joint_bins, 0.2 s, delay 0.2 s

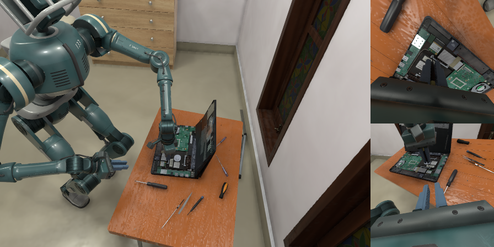R joints -3 40 -34 114 -126 28 -27, 393 -85 135, 52 71 -48, 80 -60 -1, 14. L joints 77 15 -117 67 89 -58 102, 506 93 68, 1 1 -100, -71 70 0, 9. Torso joints 238. Base. Camera 894 -559 1069, -30 64 -71, 88 47 5

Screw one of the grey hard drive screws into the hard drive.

128 128 128 128 128 128 128 31 126 128 130 126 127 127 210 0 128 128 128 128
